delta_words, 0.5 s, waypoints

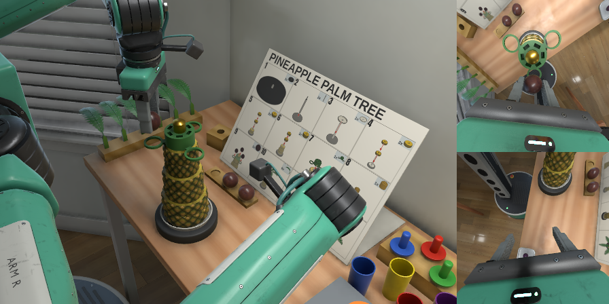R 37 563 456, -44 85 30, 56 0 83, 83. L -146 452 680, 0 100 0, -16 0 -99, 37. Camera 727, 0 61 79, 100 0 0

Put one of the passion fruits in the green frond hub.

R away 1 L right 1 down 7 near 3 tipaway 0 close 1
